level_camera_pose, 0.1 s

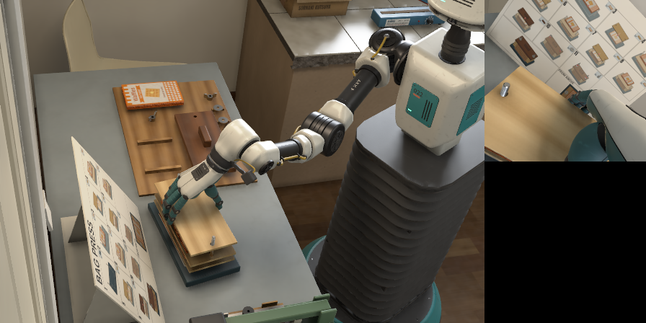R 21 1153 1083, 2 100 0, -91 2 -42, 96, tips 15 -17 120, 21 112 121, 5 111 123, -12 111 120, -29 105 102. Base. Camera 1251, 8 67 74, 99 -12 0
R505788521502600500409502458096t500500500i500500500m500500500r500500500l500500500 B500500500

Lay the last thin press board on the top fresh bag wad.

R505791521502600500409502458096t500505501i500492503m500499500r501497501
